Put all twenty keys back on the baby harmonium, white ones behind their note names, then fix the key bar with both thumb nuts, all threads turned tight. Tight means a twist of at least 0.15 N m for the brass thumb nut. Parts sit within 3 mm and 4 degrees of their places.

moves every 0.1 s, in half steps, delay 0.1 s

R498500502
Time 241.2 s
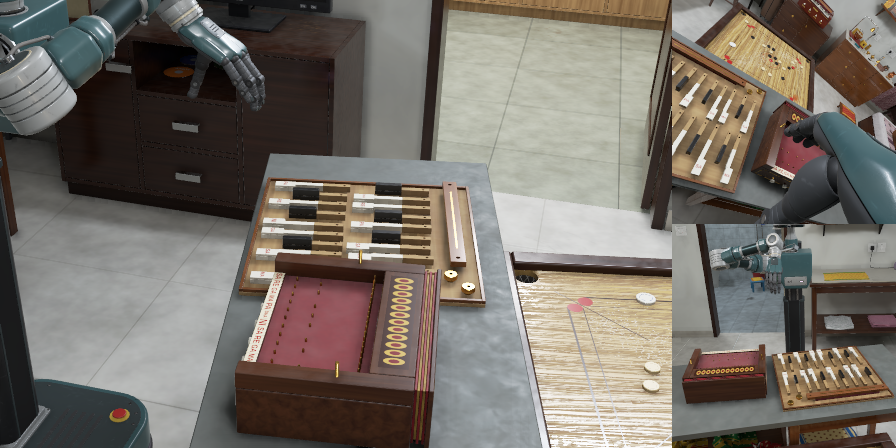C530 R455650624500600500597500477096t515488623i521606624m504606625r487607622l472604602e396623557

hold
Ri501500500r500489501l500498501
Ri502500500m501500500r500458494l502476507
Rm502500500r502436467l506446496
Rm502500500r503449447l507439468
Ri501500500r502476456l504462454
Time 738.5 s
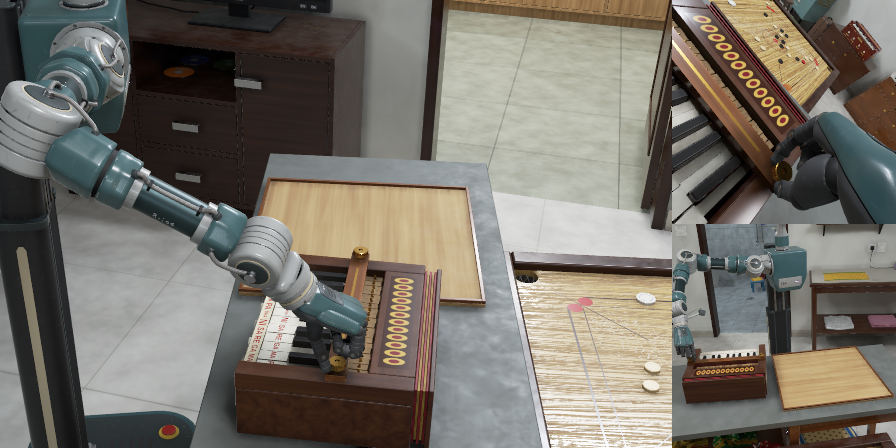C530 R505706518501600501598499522005t508531625i523559625m506545569r490542562l478541556e409620518

Rt510513495
Rt508514496i497490497
Rt506514496
Rt501499500i498503501
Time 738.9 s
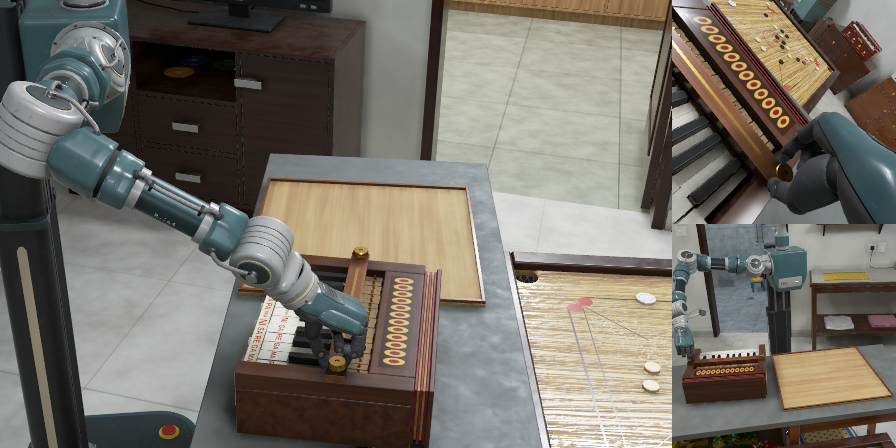C530 R506706518501600501598499522007t517531624i516561625m506545569r490542562l478541556e409620518

Rt500495499i499506500
Rt498495500
Rt493497500i504503500
Rt488501500i510499500
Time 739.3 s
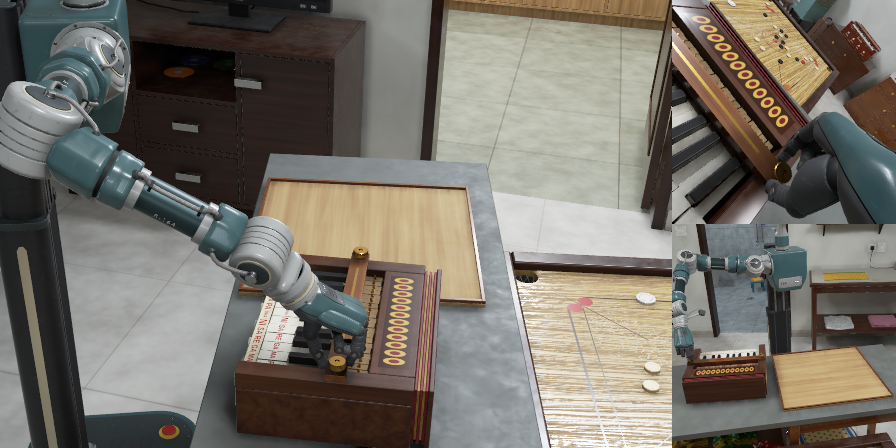C530 R506706518501600501598498522014t516527624i516567626m506545569r490542562l478541556e409620518

Rt485506500i513495500
Rt489508500i511493500
Rt497509499i504492499
Rt505511499i497489498
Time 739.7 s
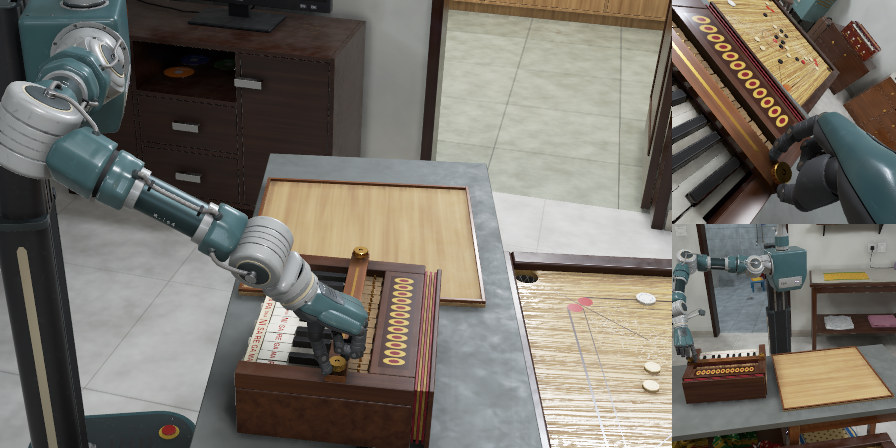C530 R505706518501600501598499522006t501532624i530560626m506545569r490542562l478541556e409620518

Rt509514498i493487496
Rt511511499i495492498
Ri496493497
Rt511510498i496494497
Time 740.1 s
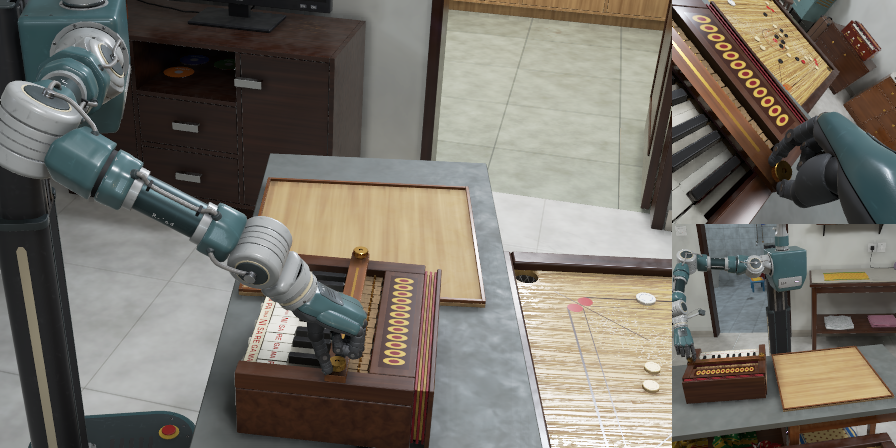C530 R505706517501600501598499522002t505533625i526556625m506545569r490542562l478541556e408620518

Rt510511497i495493497
Rt511511496i494493497
Rt511512496i494492497
Rt511513495i495492496
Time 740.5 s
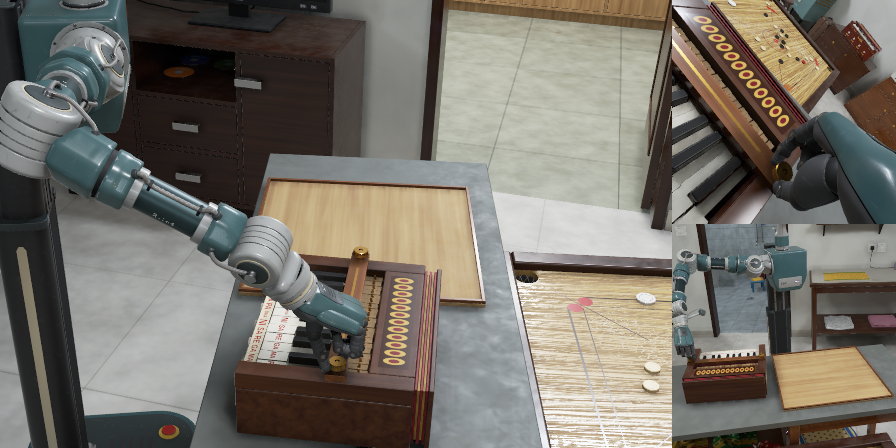C530 R505706518501600501598499522006t510531625i521559626m506545569r490542562l478541556e409620518

Ri496491496
Rt506514495
Rt501500499i498502500
Rt500496500i499505501
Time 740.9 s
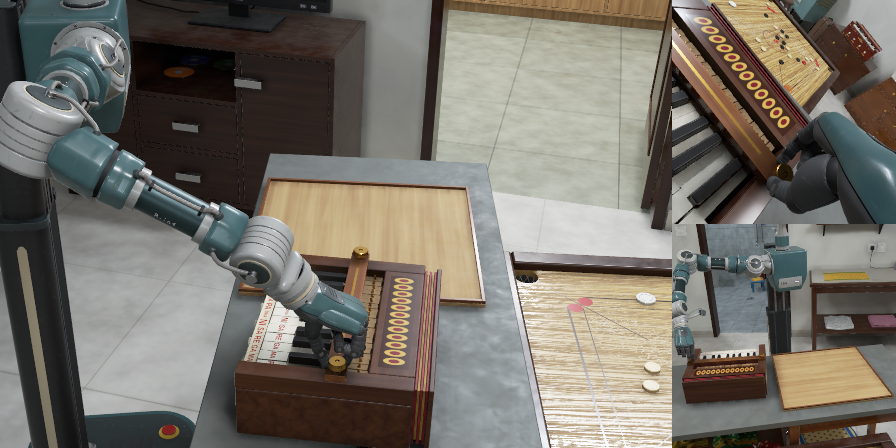C530 R506706518501600501598499522007t518531624i516561625m506545569r490542562l478541556e409620518

Rt499495500i499506501
Rt496496500i502504500
Rt490499500i508501500
Rt486504500i513497500
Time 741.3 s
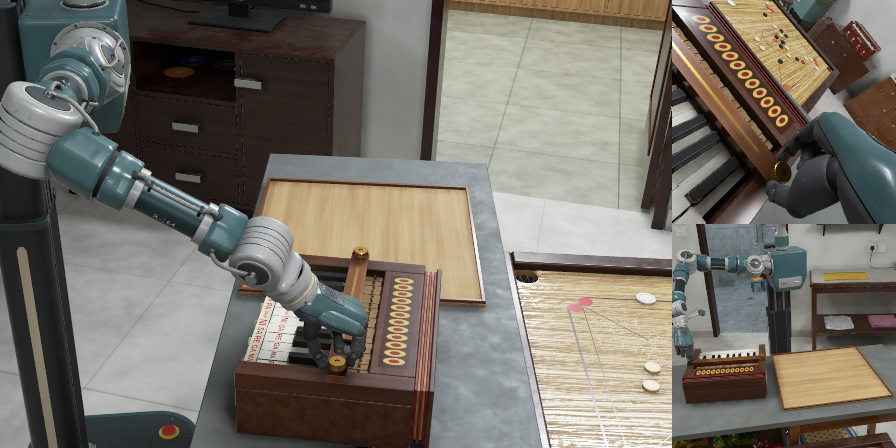C530 R506706517501600501598498522014t513527624i518566626m506545569r490542562l478541556e409620518

Rt486507500i513494500
Rt493508500i507492499
Rt502510499i499490498
Rt509513498i494488497
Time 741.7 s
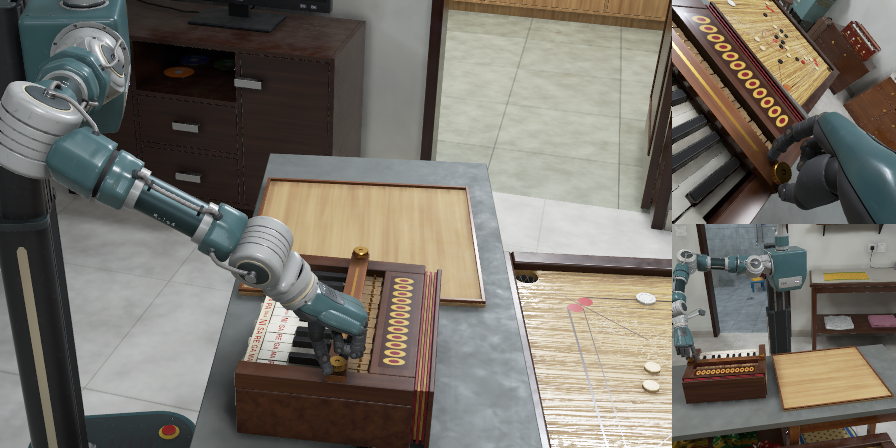C530 R505706518501600501598499522004t501533624i529558625m506545569r490542562l478541556e409620518

Rt510514498i493488497
Rt510510499i495493498
Rt511510498
Ri496494497
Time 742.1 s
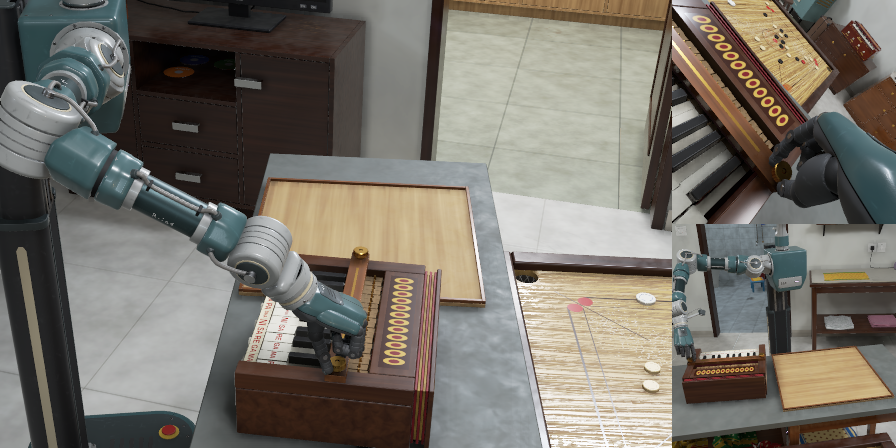C530 R505705518501600501598499522002t504533625i525556626m506545569r490542562l478541556e408620518

Rt511511496i495493496
Rt512512496i495493496
Ri495492496
Rt510513496i495491497
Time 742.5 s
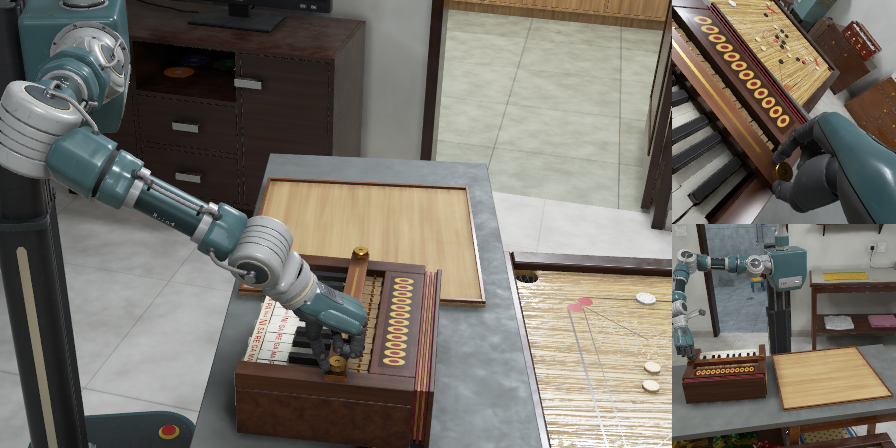C530 R505706518501600501598499522006t511531625i521559625m506545569r490542562l478541556e409620518

Rt509514495
hold
Rt502498499i499504500
Rt500495500i499507500
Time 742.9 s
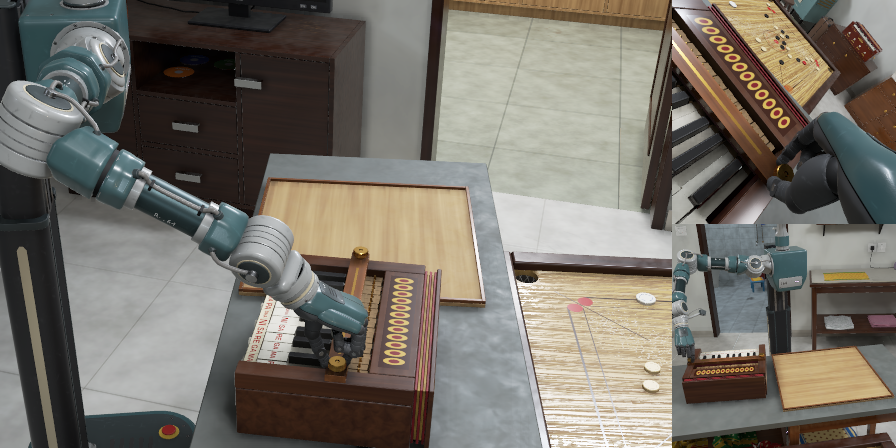C530 R505706518501600501597499522007t517531624i516561625m506545569r490542562l478541556e409620518

Rt498495500i500507500
Rt492498500i505503500
Rt487502500i511498500
Rt485506500i513494500
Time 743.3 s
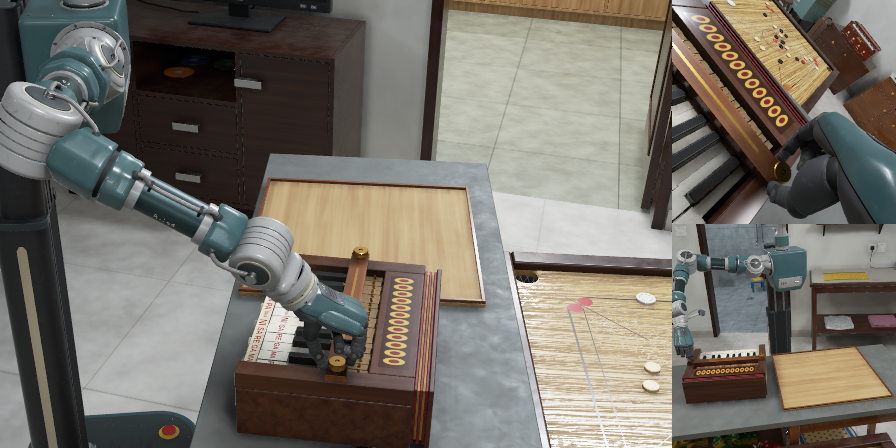C530 R505706518501600501598499522013t510527624i521566626m506545569r490542562l478541556e409620518

Rt490508500i509493500
Rt498509499i502491499
Rt507512499i496489498
Rt510514498i493487497
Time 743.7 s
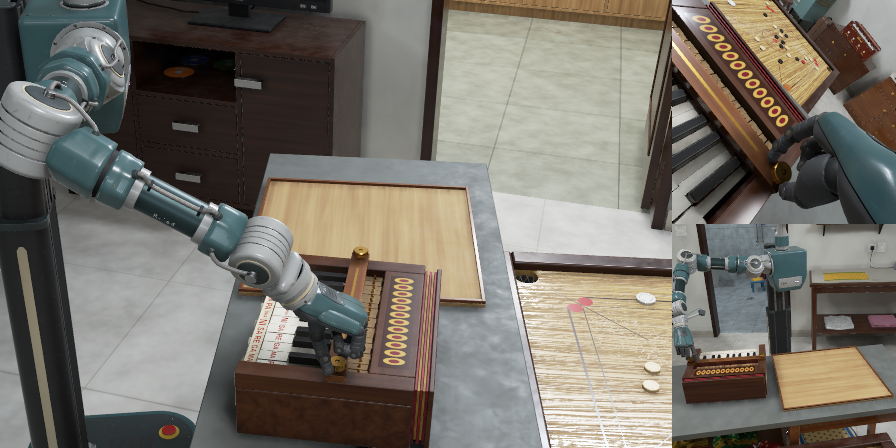C530 R505706517501600501598499522002t502534624i528556625m506545569r490542562l478541556e409620518

Rt511510499i495492498
Ri496493497
Rt511509498
Rt512510497i496493496
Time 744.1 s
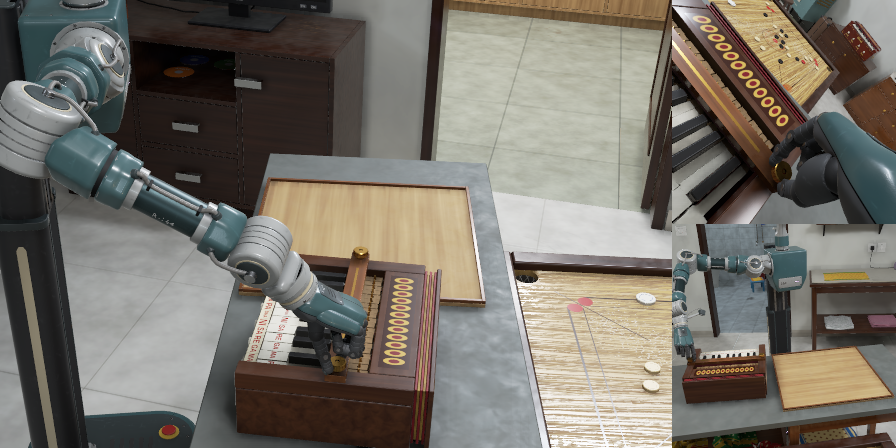C530 R505706518501600501598499522002t503534624i525556625m506545569r490542562l478541556e408620518

Ri495493497
Rt513511497
Ri496492497
Rt512513496i496492496
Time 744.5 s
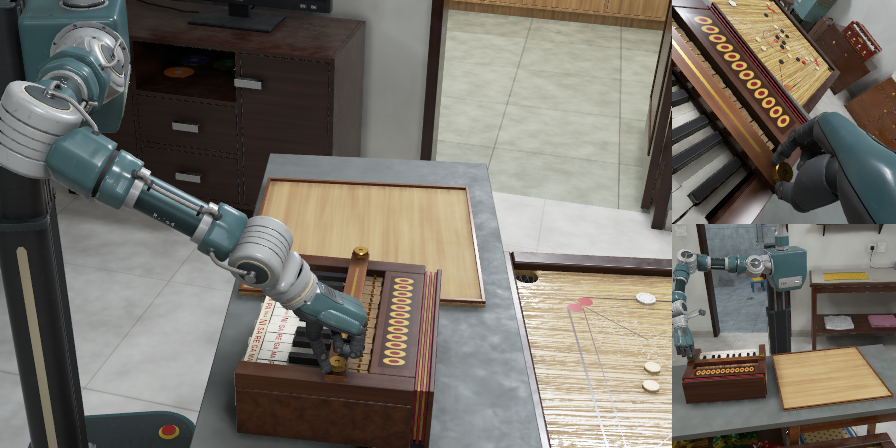C530 R505706518501600501597499522005t507531624i522558625m506545569r490542562l478541556e409620518

hold
Rt508512497i498493497
Rt506504498i499500499
Rt504497500i499507501
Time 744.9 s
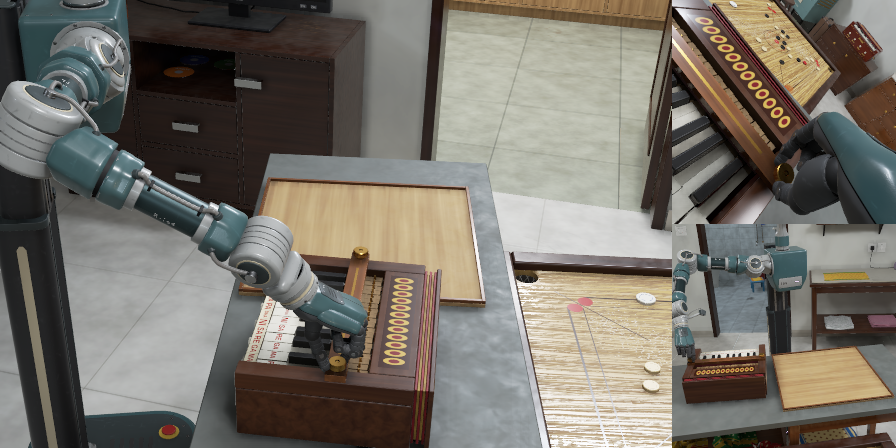C530 R505706518501600501597499522007t508530624i519560625m506545569r490542562l478541556e409620518

Rt504496500i499508501
Rt503497500
Rt502499500i498502500
Rt503499500
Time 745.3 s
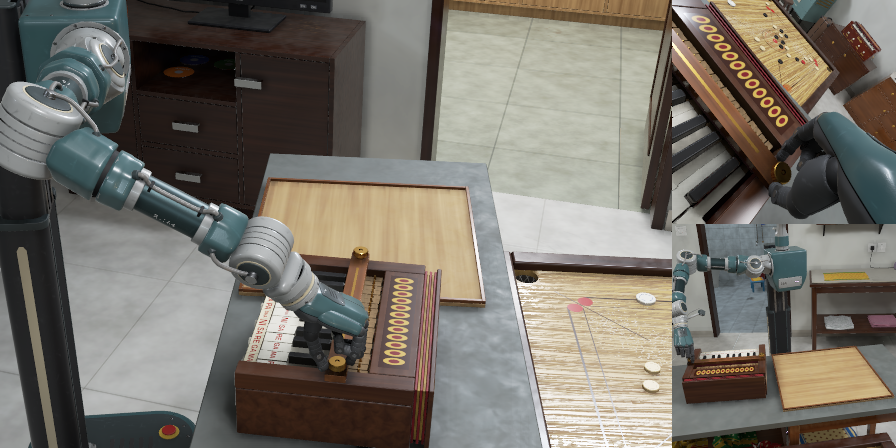C530 R506706518501600501598499522015t513527624i518567626m506545569r490542562l478541556e409620518

Rt501500500i499500500
Rm500500501r500499501l500499501
Rt500500501i499500500m500500502r500498504l500500502
Rm500499505
Rm500500502r500499503l501500502
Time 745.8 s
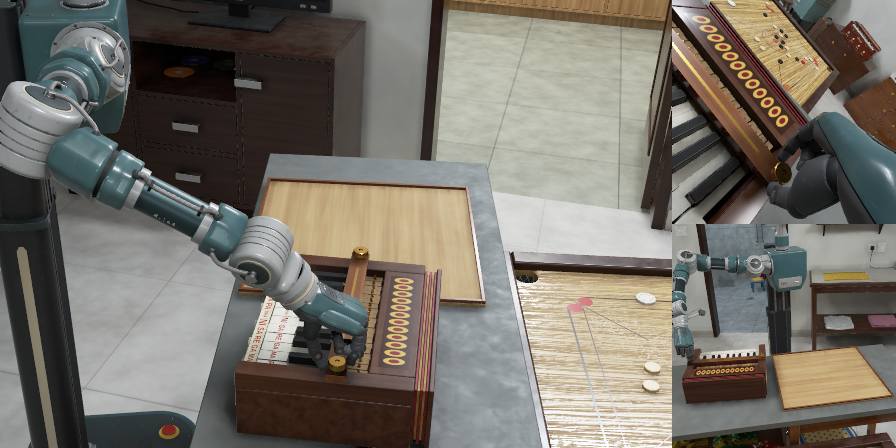C530 R506706518501600501598499522015t514526624i516567626m506544571r490540565l478541557e409620518

R500496498t501500500m500500502l501498502
R499494496m500500502
R500496498m500500502l500499501
Rm500499501
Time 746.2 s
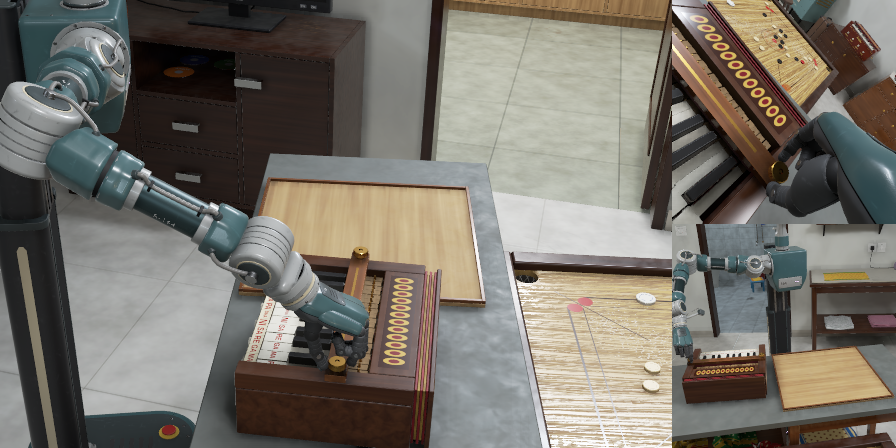C530 R506705517501600501598498522014t515526625i516567626m506544574r490540566l479539559e409620518

hold
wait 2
R497498505
hold
hold
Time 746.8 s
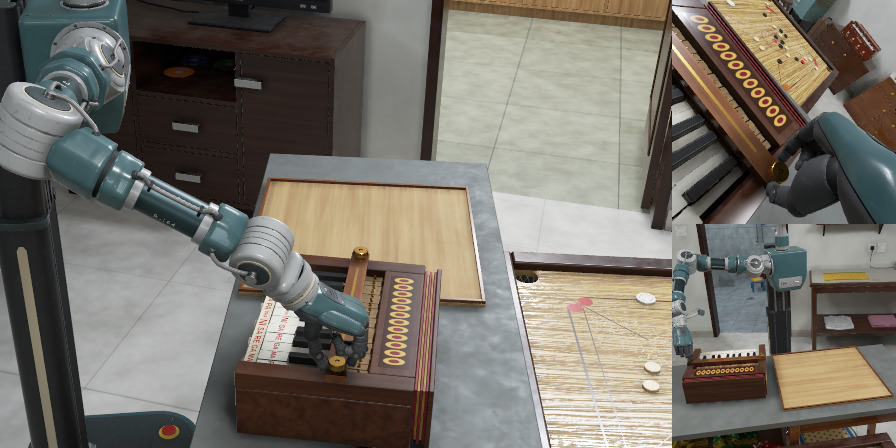C530 R506705517501600501598499522014t515526625i516567626m507543574r490540566l478539560e409620518

hold
Rt500505500i500494500
hold
Rt500505500i500494500
Rt501506498i501492498
R498498502t502519494i503480493m500500498r500500497l501500498
Rt503530488i505470486m500500497
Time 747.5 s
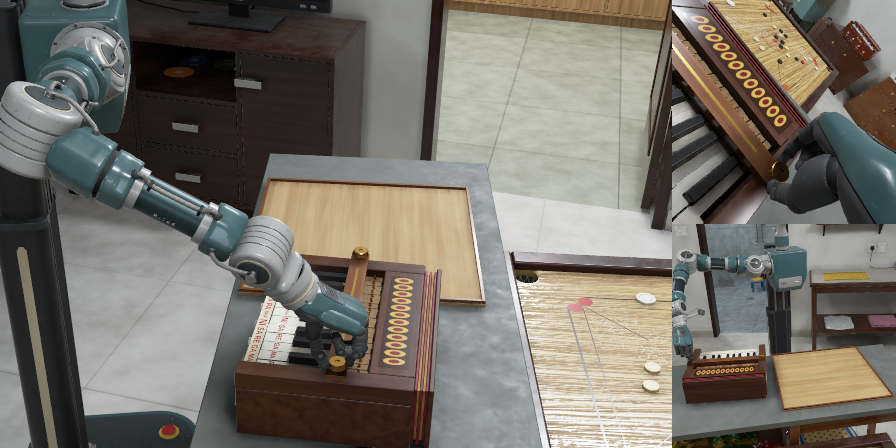C530 R506705517501600501598499522008t515530624i516563626m507543573r490540565l479539559e409620518

Rt504533486i506468484m500500497r500500497l501501497
Rt504534485i506467484m500500497r500500497
Rm500500497r500500497l501500498
Rm500500497r500500497l500500498
Rm500500497r500500497l500500498
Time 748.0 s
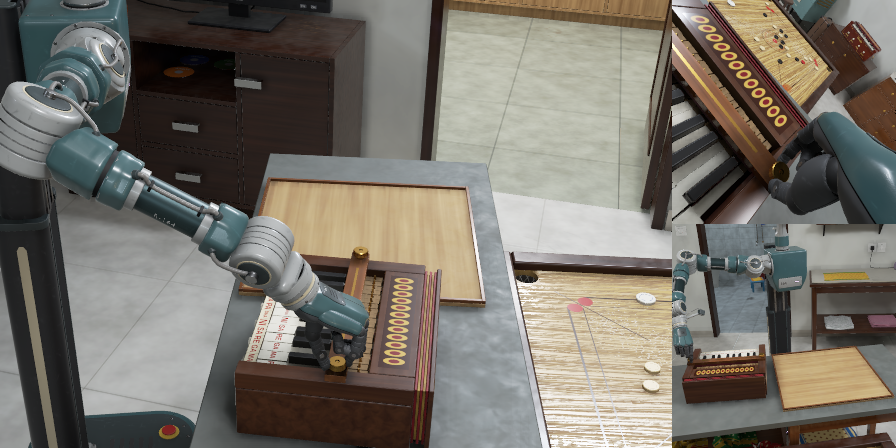C530 R506705517501600501598499522007t514530624i515562625m507543569r490540561l479540555e409620518

hold
Rm500500497r500501497l500501498
R498496500
Rm500500497l500501498
hold
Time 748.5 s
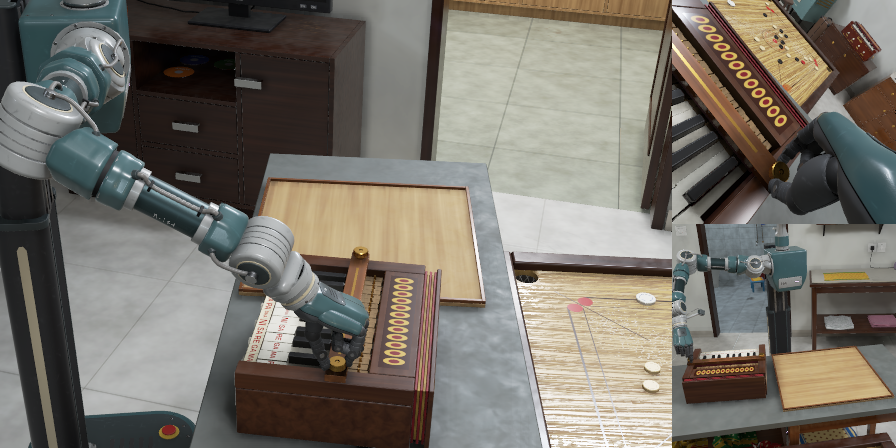C530 R506705517501600501598499522007t514531624i515562626m507544565r490541557l479541552e409620518

Rt506533485m500501498r499501499l500501498
hold
R498496500500504500500
R498496500500518500500r500502499
R498496500500534500500
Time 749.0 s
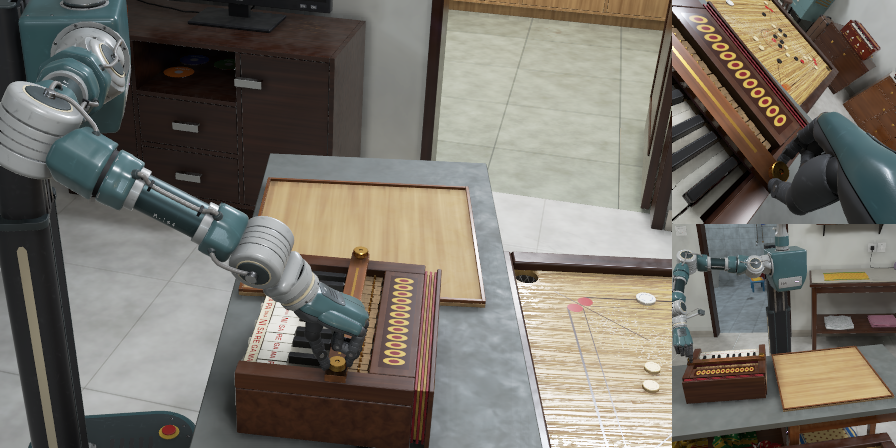C530 R506705517501600501599499517008t514530624i515562626m507545563r490542556l478542551e409619518

R498496500498542500500
R500494500498542500500
R500494500500534498500
R500494500500522498500
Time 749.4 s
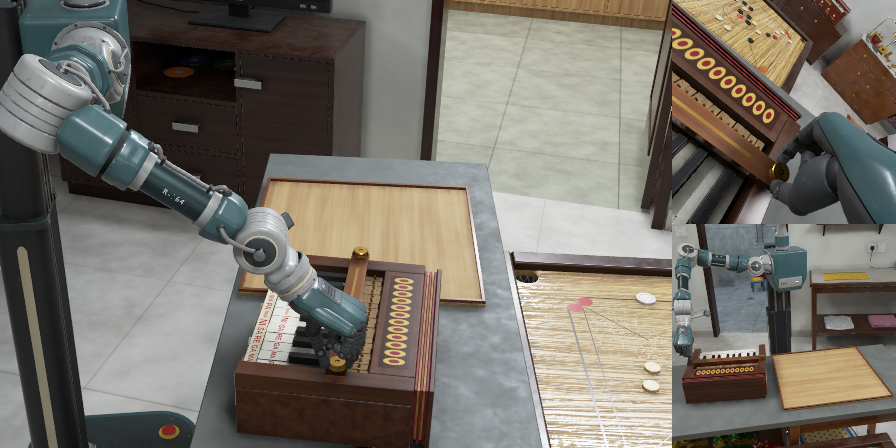C530 R506705517501600501599499490008t511530624i516562625m507545563r490543556l478542550e412611521

R498494500500516498500
R498494500500514500500t511534486
R498494500500514500500
R497498505500498500500t512534485i505469485
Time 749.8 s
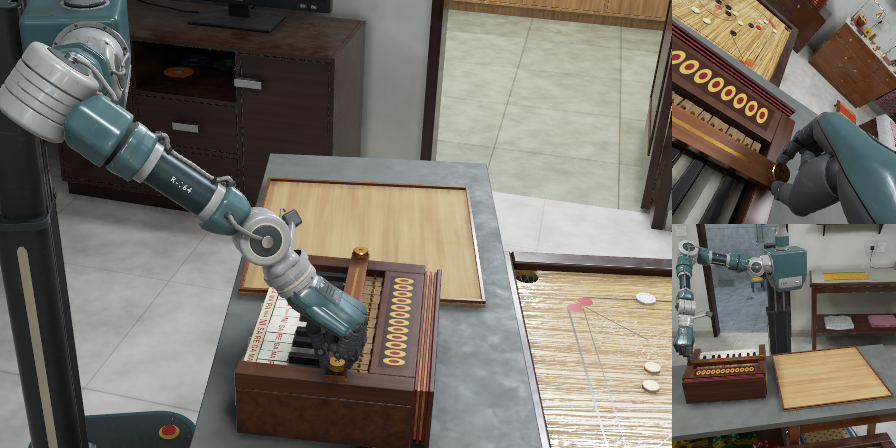C530 R506705517501600501598499480008t510530624i516561625m507544563r490543556l478542550e413609521

hold
R496498503t513535485
hold
hold
R497498505500514500500
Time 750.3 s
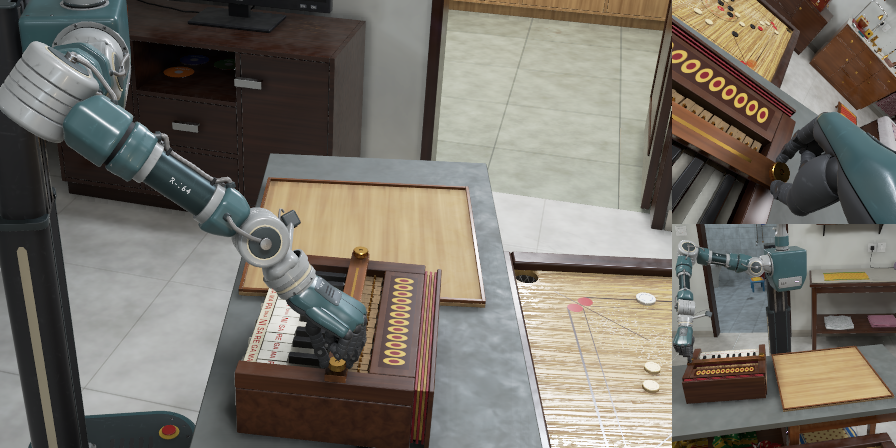C530 R506705517501600501599499484008t512530624i517562626m507545563r490543556l478542550e413609521

R497498505500524500500
R496498503500530500500t512535485
R498498498498528500500t505531486i505469485
R498498498498518500500
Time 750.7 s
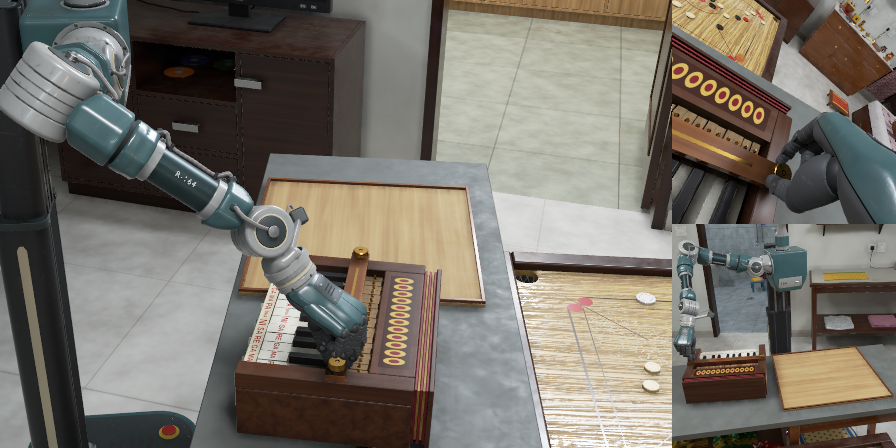C530 R506705518501600502595500468004t519533624i517561625m507545563r490543556l478542550e413611521

R493500495498508500500t496523488i505470484
Rt495512494i505474486m500501500
Rt495513494
Ri505474486
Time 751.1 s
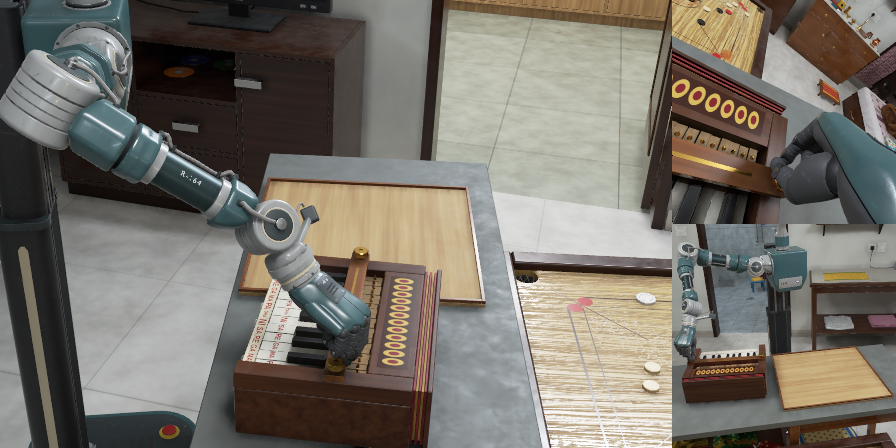C530 R507705518502600501593499463000t524551618i517554624m507545563r490543556l478542550e413611521

Rt495514493i505473485
Rt491489506i499506502m499498512r500497510l501497509
R496498503500500500500t491491506
hold
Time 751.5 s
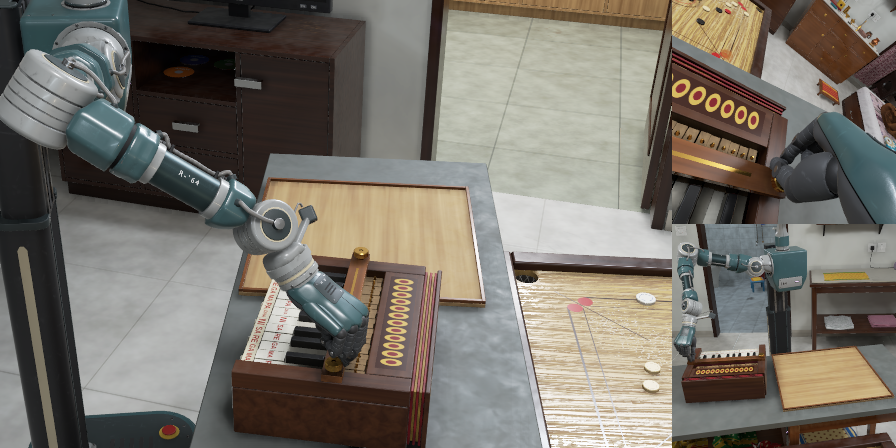C530 R506705518502600501593499463000t523550620i517554624m506543569r490541561l479540555e413611521

Rt493493502i499500500r500500503
Rt495505497i502484495m500500498r500500499l500501499
Rt497517490i505472487m500500497r500500497l500500497
Rt498521488i506470485m500500497l501500497
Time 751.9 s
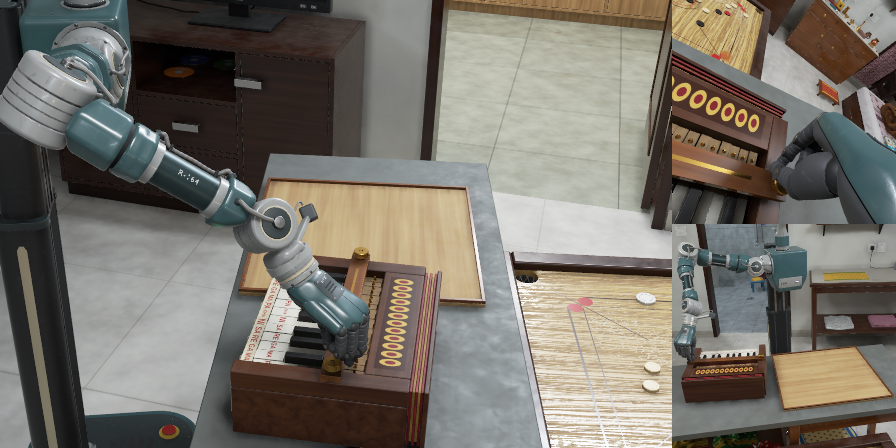C530 R507705518502600502593498463000t521548621i516556625m506543573r490540565l479539559e413611520

R496498501t494489503i499503501m500500499r500500499l501500500
R496492501t493493503i500499501m500500503r500500503l500500503
R496484501t493494503i500498501m500500503
R494478503i501495500
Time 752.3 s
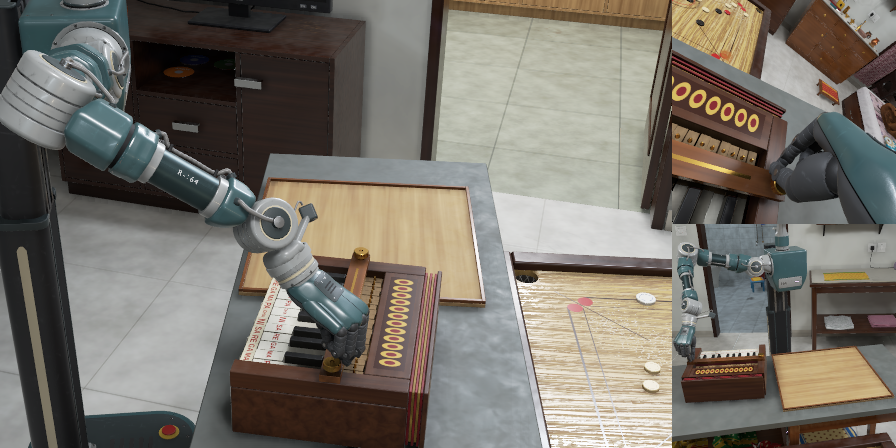C530 R507704518502600502593499463000t521545622i516556626m506543573r490540565l479539559e413610521

R496480503t495497501i501495499
R496490503t497512496i503481493m500500498r500500498l500500498
Rt501525488i506471485m500500497r500500497l501500497
Rt502532483i507466480m500500497r500500497
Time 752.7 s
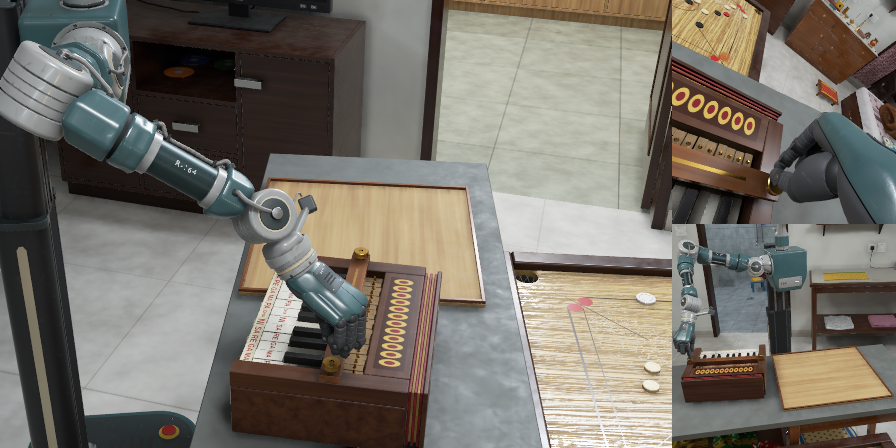C530 R506701518502600501593499463000t517542624i516552626m506543573r490540565l478539559e412609521

Rt503529484i507468482m500500497r500500497l501501497
Rt501521489i505477488m500500497r500500497
Rt500512494i503485494m500500497r500500497l500500498
R499500504t498502498i501494498m500500497r500500497l500500498
